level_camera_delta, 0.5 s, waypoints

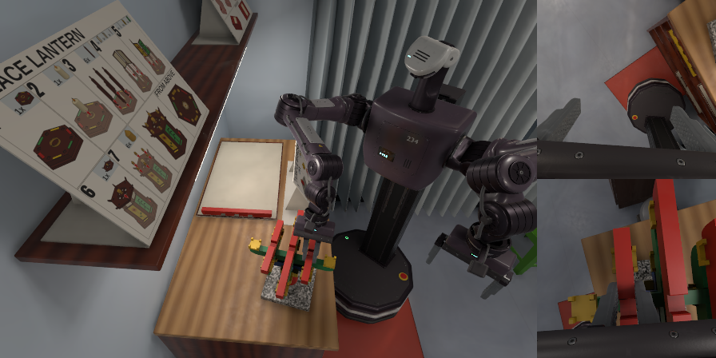R 101 775 464, -12 91 -40, -96 0 28, 19. L 412 628 324, -1 100 -1, -70 0 71, 110. Base. Camera 1806, -2 69 72, 100 3 0

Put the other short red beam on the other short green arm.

R500500500500500499517 L500500500 B500500500
